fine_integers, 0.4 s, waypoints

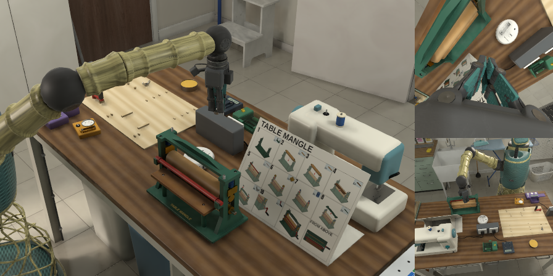R 873 -338 315, -1 0 -100, 63 78 0, 4. Base. Camera 370 -1718 1204, 26 78 -57, 94 -33 -1
87304,-33835,31517,-10393,-29579,-1,415,0,0,0

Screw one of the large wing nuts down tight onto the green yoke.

87826,-34820,31839,-10625,-29507,-7,0,-1,1,-1
